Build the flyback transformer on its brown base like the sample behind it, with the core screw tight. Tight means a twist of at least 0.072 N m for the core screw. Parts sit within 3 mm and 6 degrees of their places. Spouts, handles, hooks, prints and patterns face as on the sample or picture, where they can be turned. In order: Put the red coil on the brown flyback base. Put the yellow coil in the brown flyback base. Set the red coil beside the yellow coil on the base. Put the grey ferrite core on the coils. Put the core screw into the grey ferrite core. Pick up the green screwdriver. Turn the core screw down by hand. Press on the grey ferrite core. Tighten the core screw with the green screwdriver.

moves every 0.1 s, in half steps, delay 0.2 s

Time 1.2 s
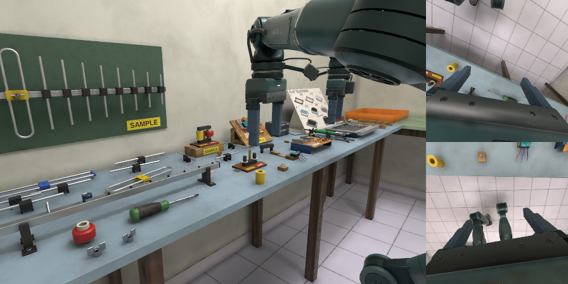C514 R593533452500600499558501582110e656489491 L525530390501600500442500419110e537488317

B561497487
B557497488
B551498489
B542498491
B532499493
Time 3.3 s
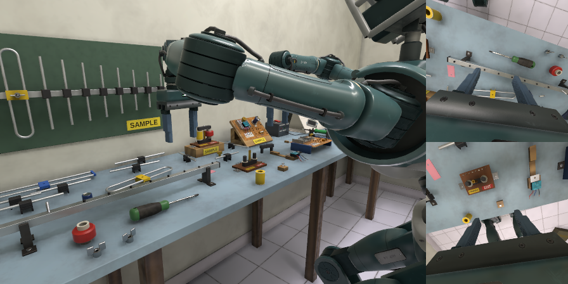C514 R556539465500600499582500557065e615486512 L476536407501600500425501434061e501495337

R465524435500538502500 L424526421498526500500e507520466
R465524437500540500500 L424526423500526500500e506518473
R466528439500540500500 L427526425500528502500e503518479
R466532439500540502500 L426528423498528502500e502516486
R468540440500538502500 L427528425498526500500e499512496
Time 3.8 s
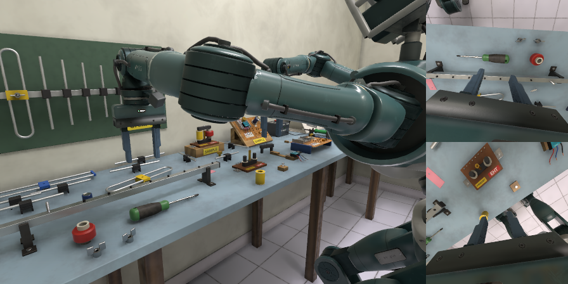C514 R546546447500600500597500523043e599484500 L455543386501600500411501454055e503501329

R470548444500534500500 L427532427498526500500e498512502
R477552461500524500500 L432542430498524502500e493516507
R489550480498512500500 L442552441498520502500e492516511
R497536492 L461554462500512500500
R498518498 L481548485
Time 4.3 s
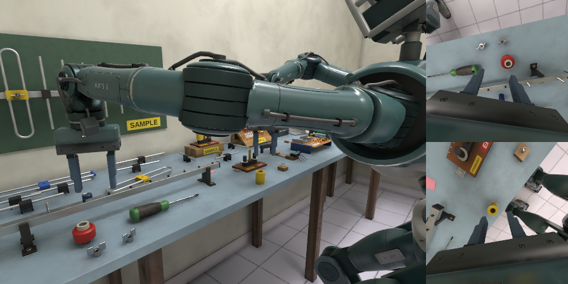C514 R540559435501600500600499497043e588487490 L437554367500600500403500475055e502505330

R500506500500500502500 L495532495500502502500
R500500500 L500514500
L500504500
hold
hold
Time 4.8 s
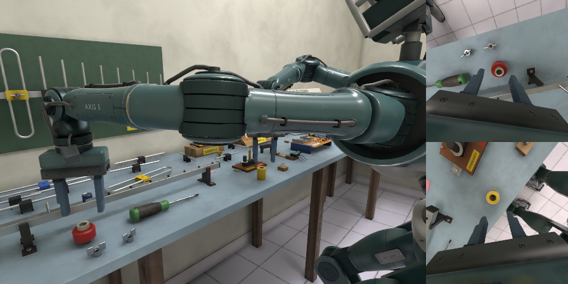C514 R540561435500600500600500497043e587488490 L434561364500600500403500477055e501507330

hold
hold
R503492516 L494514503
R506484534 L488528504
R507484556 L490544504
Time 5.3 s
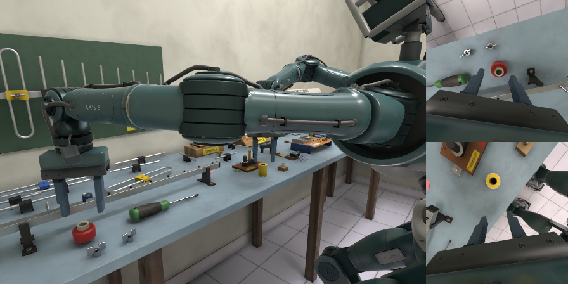C514 R540561436500600500600500497043e588488491 L434562365500600500403500477055e501508331

R509490567 L496554501
R507508556 L498548500
R503526530 L500532500500500500460
R500524510 L500518500500500500460
R500512502 L500508500500500500460
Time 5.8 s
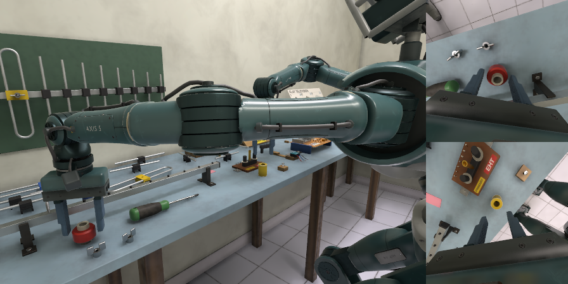C514 R541561450500600500600500497043e595489500 L432574365500600500403500477051e500512333

R500504500 L500502500500500500460
L500502500500500500490
L500502500500500500490
L500502500500500500490
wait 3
R503510508
R505522515
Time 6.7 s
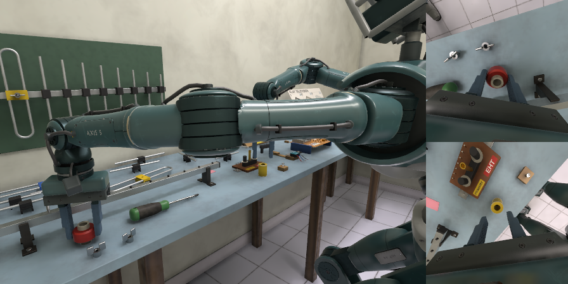C514 R541563450500600500600500497043e595490500 L432575365500600500403500477043e500512333

R505538515
R502548510
R501546504
R500534500500500500460
R500518500500500500460
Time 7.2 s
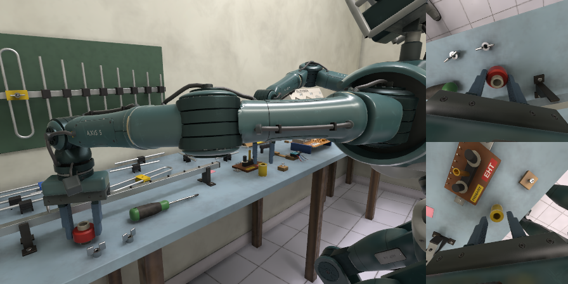C514 R542572453500600500600500497043e595495502 L432575365500600500403500477043e500512333

R500508500500500500460
hold
R500502500
hold
hold
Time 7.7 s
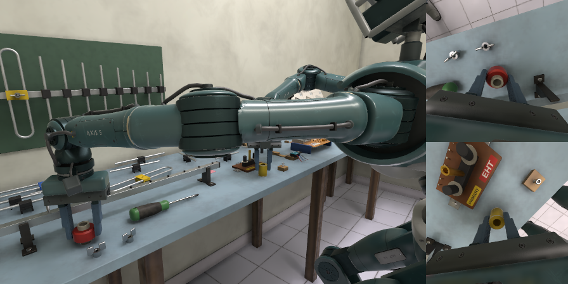C514 R542575453500600500600500497028e594497502 L432575365500600500403500477043e500512333

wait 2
R500486500
R500464500
R498438500500504500500
R499420504500510500500e515456495
R492412513500520500500e517454495
R486412523500528498500e517458495
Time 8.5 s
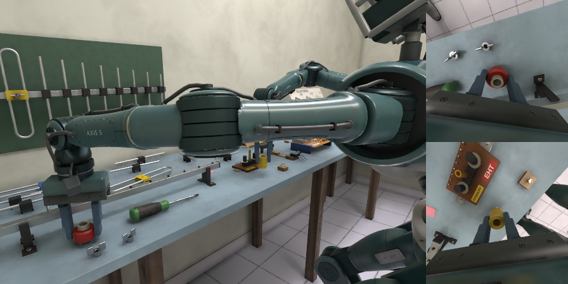C514 R542563453500600500600500493028e597490502 L432575365500600500403500477043e500512333

R473432545500532498500
R462458565500532500500
R459496570500530500500
R461526561500526500500
R474540539502516502500
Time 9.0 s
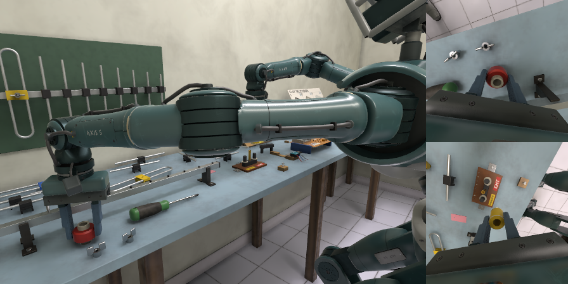C514 R534548466501600499594499466028e600485502 L432575365500600500403500477043e500512333

R490538516502506502500
R498526502
R498512500
R500506500
hold
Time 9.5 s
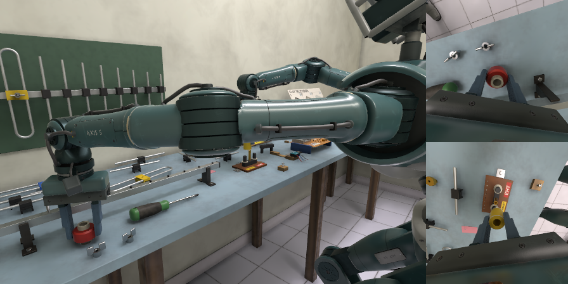C514 R531556471500600500591500459028e598490503 L432575365500600500403500477043e500512333

hold
hold
R492512501
R486524502
R488530502
R496528501
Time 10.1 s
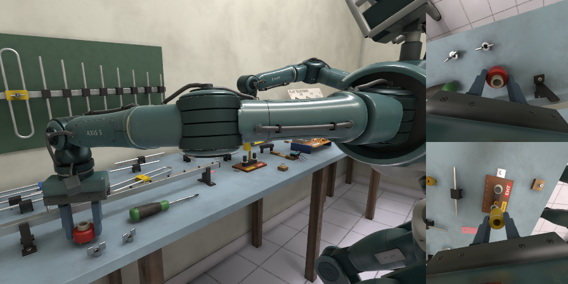C514 R530558472500600500591500459028e597492502 L432575365500600500403500477043e500512333

R498526500
R500524500
R500526500
R500522500
R500512500
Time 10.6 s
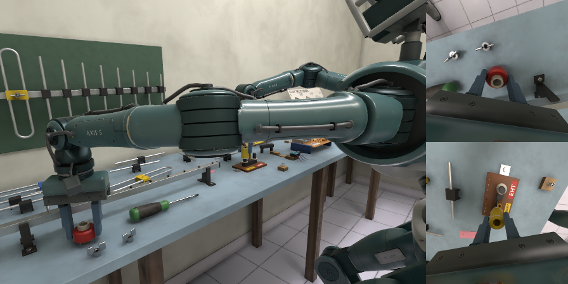C514 R529566472500600500591500459028e596495503 L432575365500600500403500477043e500512333

hold
hold
R500500500500500500513
hold
hold
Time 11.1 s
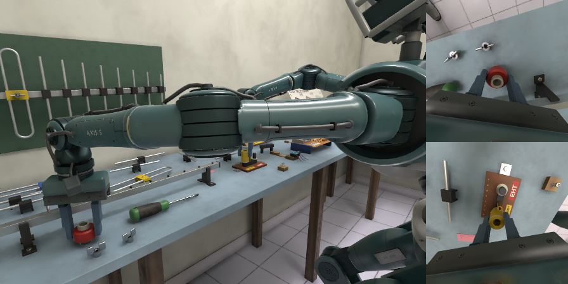C514 R529568472500600500591500459029e595496503 L432575365500600500403500477043e500512333

hold
R500490500 L500490500
R500472500 L500470500
R508450509500502500500e514470502 L503442504
R518432525500506500500e530460509 L508416509
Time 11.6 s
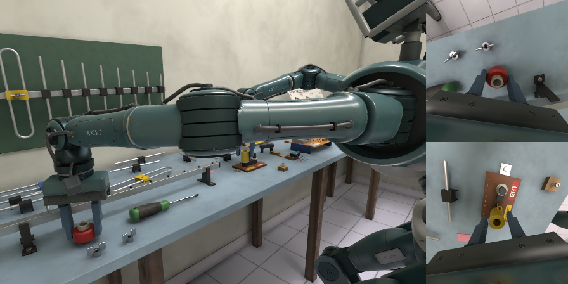C514 R529567472500600500591500459041e596495503 L432574365500600500403500477043e500511332

R532436547498514500488 L520408525500502500500
R546458569498524500500 L538418544500504500500e507464493
R556480584500532500500 L555438562500506500500
R559492590500534500500 L567462572500508500500
R560498591500536500500 L572482579500510498500
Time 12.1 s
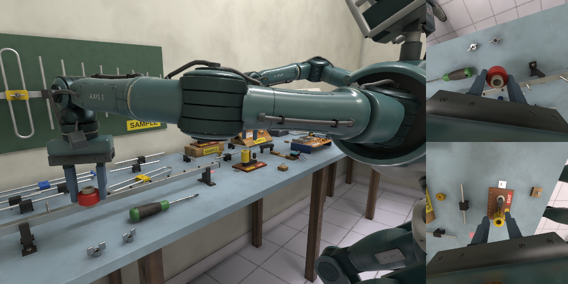C514 R537553484500600500585500447029e610488510 L438552372499600500402499479043e501503330

R560500591500536498500 L575494583500510498500
R559502590500536498500e567502523 L576500583502510500500e498490512
R559506590502536500500e566504519 L576502583502510500500
R556516584502534500500e559512517 L575498583502510498500
R552534579500532500500e551520516 L575500585502510498500
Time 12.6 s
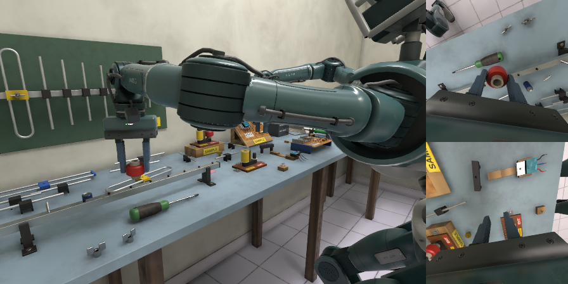C514 R553552509500600499562499422029e629489518 L458549393499600499401499488043e501501332

R538546561500522500500 L577502585502510500500
R522550533500510500500 L576500583500510500500
R506540513500504500500 L574500581500510498500
R501524504 L574500581502510498500
L576500581502510500500e497486565
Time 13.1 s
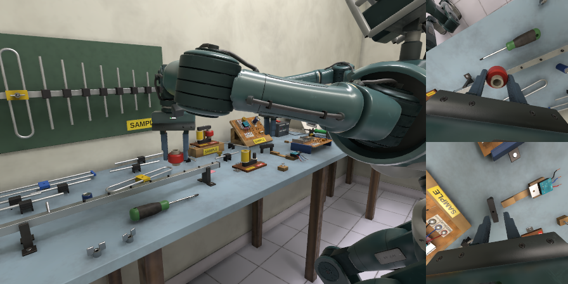C514 R563563524500600499545499411029e637495521 L479549416500600499400500498043e498499345

R500502498 L576498583502510500500e502478571
L575498583500510500500
R500500500 L574500581500510500500
L576500583502510500500
L576500583502510500500
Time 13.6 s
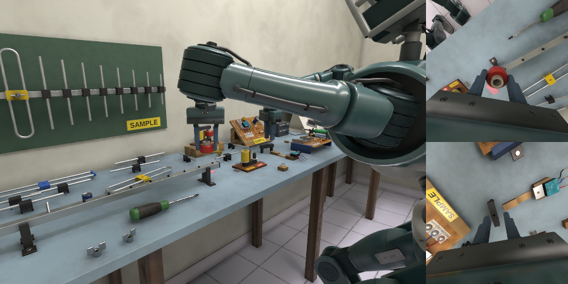C514 R563564524500600499545499410029e637495521 L499549438500600499400500507043e499495365

L574498581500510500500e525490587
L574500581500510500500e531492588
L576500583502508500500e537494587
L576502581502508500500e542498584
L574504581502508500500e548502583
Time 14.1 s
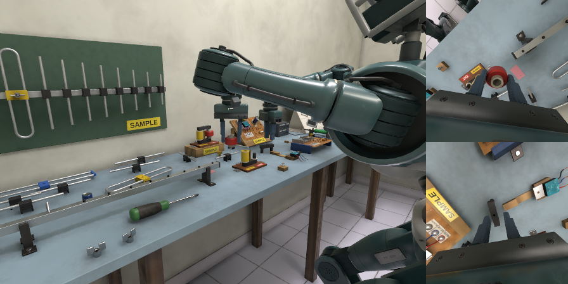C514 R563564524500600499545500410029e637495521 L520549460500600499401500516043e506494389

L572510577500506500500e552510581
L559520563500504500500e545516565
L539532540e529520542
L517534519e513514518
L505520507e503508504
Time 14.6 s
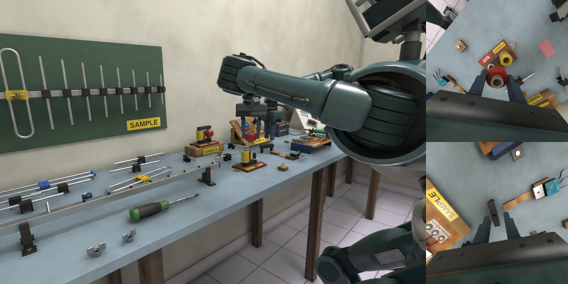C514 R563564524500600499545500411029e637495521 L538552480500600499402500521043e518497408

L500508502
hold
hold
hold
hold
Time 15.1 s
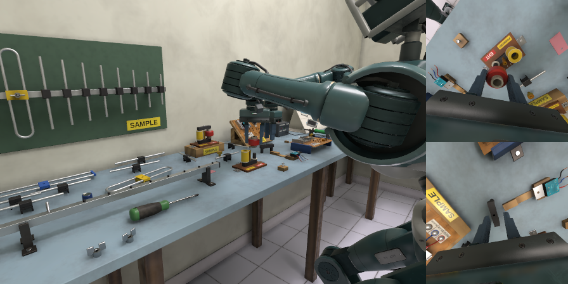C514 R563564524500600499545499411029e637495521 L539557481500600500402500521043e518498409

R490516504 L504512497
R483534509502498500500 L508524497
R487544506 L506530497
R496544503500498500471 L502526500
R500528500 L500524500
R500512500 L500524500
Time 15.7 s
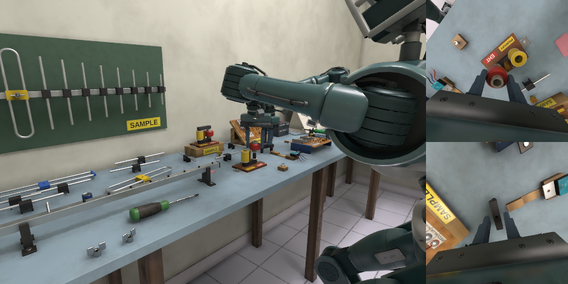C514 R561573525500600500546500411024e634499521 L540562481500600500402500521043e518501410

L500522500
L500520500
L500512500
hold
L500500500
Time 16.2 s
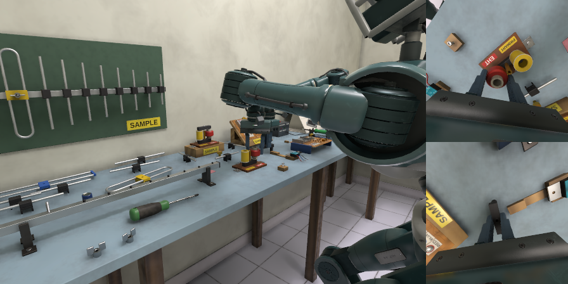C514 R561574526500600500546500411016e633500522 L540567481500600500402500521043e517504410

hold
L500500500500500500510
hold
hold
L500500500
R500500500 L500498500
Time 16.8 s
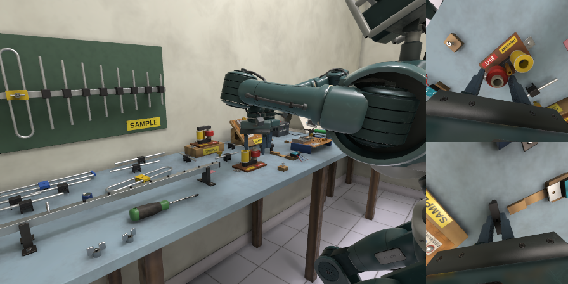C514 R561574526500600500546500411016e633500522 L540568481500600500402500521053e517504410

R500484500 L500482500
R500460498 L498464498e501476496
R497430494 L490444489e495464485
R494410487500498500500e502458489 L480434477500500500490
R483406470500492500500 L460446454
R474414452500488500500 L443470436
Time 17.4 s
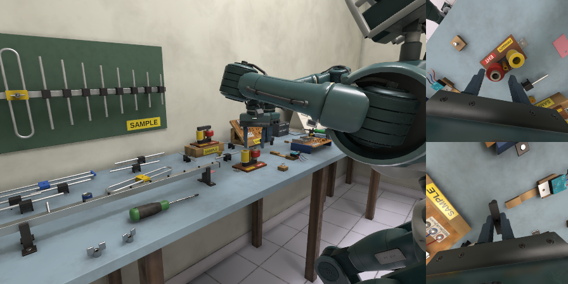C514 R560561524500600500546500411016e635494520 L538556478500600500402500521047e516497407

R462436431500488498500 L433488426
R456456418500488500500 L435494424e454496418
R451476411500488500500 L435498424e460498415
R450490407500488500500 L435500426e466502416
R448498405500486500500 L433502424e472502417
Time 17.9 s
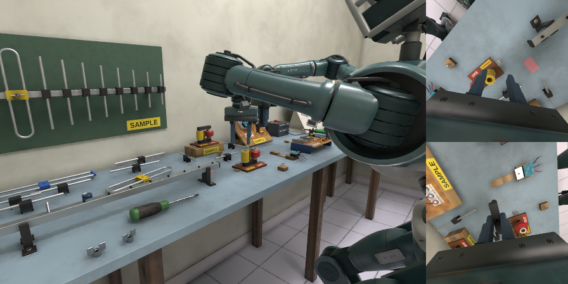C514 R550545506500600500556500417016e624486515 L522552459500600500402500521043e504495386

R448500407500486500500 L433500426e478502418
R451504411500490500500 L438500429
R454512418498492500500 L443500436
R466524443498494500500 L457500450
R483532468 L472500466
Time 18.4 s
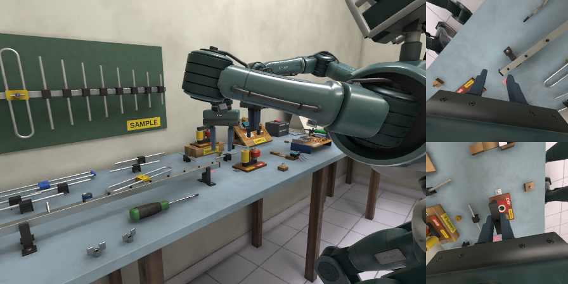C514 R537546481501600500565500424016e607484506 L504552439500600500402500521043e498497364

R494524489500500502500e489502494 L485500484
R499514496
R500504500
hold
hold
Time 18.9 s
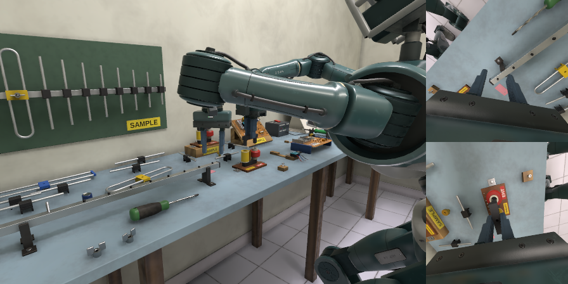C514 R534552476500600500566500424016e603485504 L500552435500600500402500521043e498497360

hold
R500514502
R500528502500498500500
R500532502
R500528500
R500526500
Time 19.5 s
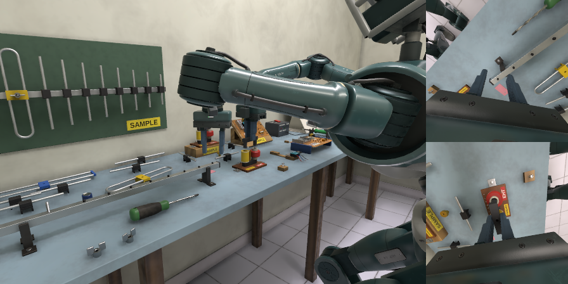C514 R534555477500600500566500425016e603487505 L500552435500600500402500521043e498497360

R500524500
R500514500
hold
hold
R500500500500500500512
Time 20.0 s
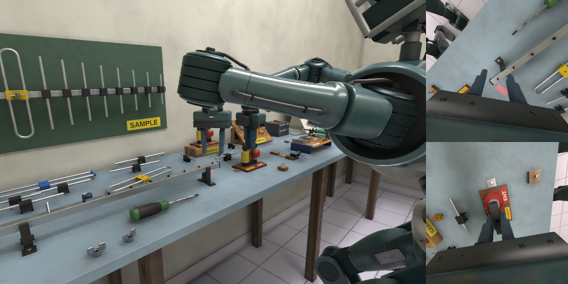C514 R534561477500600500566500425016e602490506 L500552435500600500402500521043e498497360

hold
hold
hold
R500496500
R500482500
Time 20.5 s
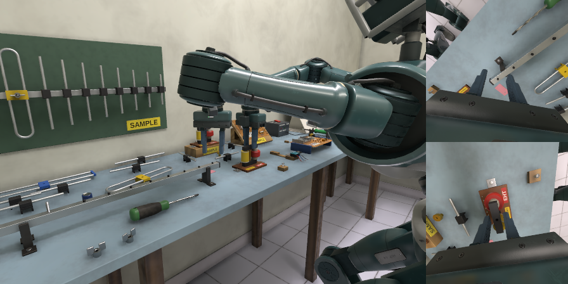C514 R534561477500600500566500425028e602490506 L500552435500600500402500521043e498497360

R504468497500500500494
R527460490500496500500
R554462481500490500500
R574474472500482500500
R586492468500478498500e552480520
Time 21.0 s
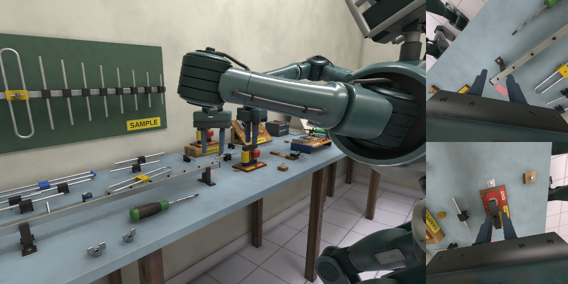C514 R538554475500600500568500427022e607485507 L500552435500600500402500521043e498497360

R588508467500478498500e550486518
R584522468500478500500
R569544474500478500500
R548558482500482498500
R525556490500490498500
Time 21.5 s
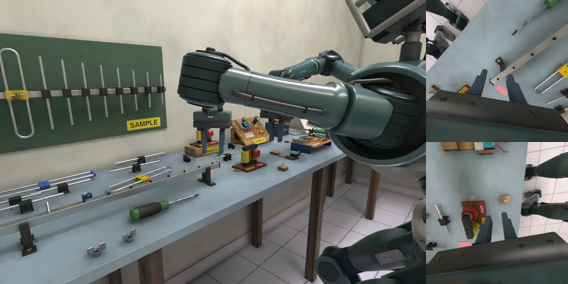C514 R560555467499600500581501442022e619484512 L500552435500600500402500521043e498498360

R508542497
R502526500
R500512500
hold
hold
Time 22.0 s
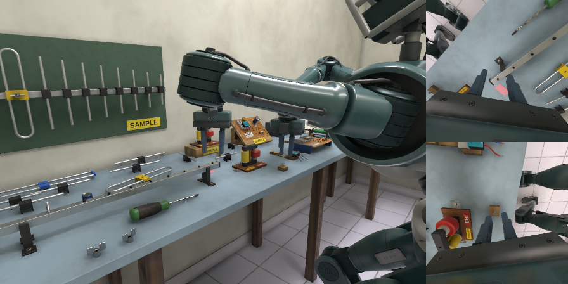C514 R565566465500600500585500447022e618488514 L500552435500600500402500521043e498497360

hold
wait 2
R492514501500498500500
R488528502
R490532502
R494528501500500500478
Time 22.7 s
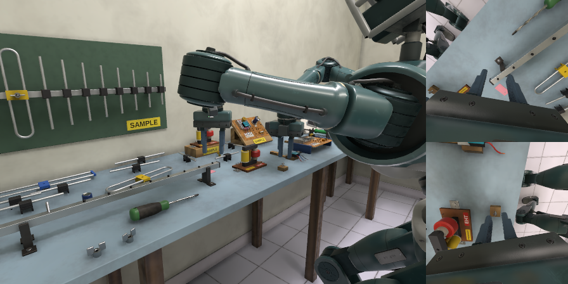C514 R564570465500600500585500448022e616490514 L500552435500600500402500521043e498497360

R500518500
R500508500
hold
R500502500
hold
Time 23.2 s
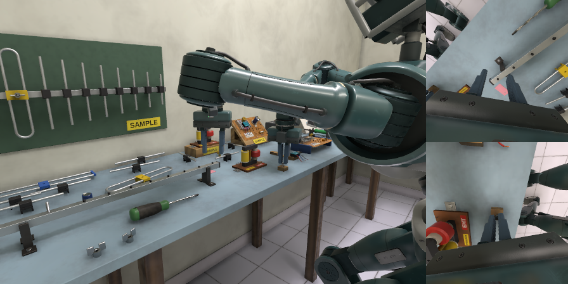C514 R563574465500600500585500448008e614492514 L500552435500600500402500521043e498497360

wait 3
R500482500e506484497
R500458500e514472498
R496428501e519464495
R490410504500502500500e521460492
R475402510
